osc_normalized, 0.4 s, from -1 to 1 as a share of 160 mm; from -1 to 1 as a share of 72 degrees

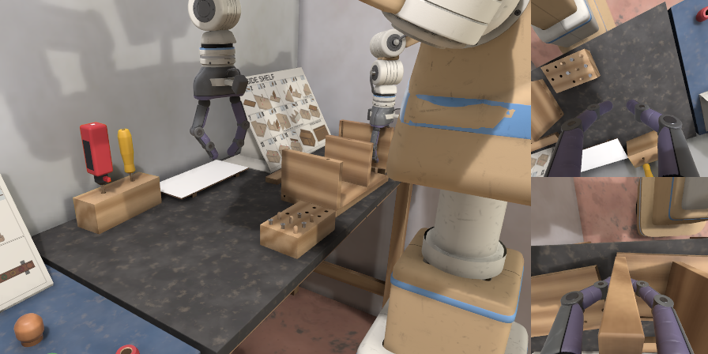R 298 -417 66, 0 -1 -100, 8 100 -1, 9, tips 0 -13 145, 0 13 146. L 402 140 211, -2 0 -100, 37 93 -1, 19, tips 0 18 146, 0 -18 146. Base. Camera -60 688 430, 52 -77 -36, -83 -56 0

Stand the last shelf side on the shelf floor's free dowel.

[0.000, 0.000, -0.044, 0.002, -0.001, 0.003, 1.00, 0.000, 0.000, 0.000, 0.000, 0.000, 0.000, 0.000, 0.000, 0.000, 0.000, 0.000, 0.000, 0.68, 0.000, 0.000, 0.000, 0.000, 0.000, 0.000, 0.000, 0.000, 0.000]
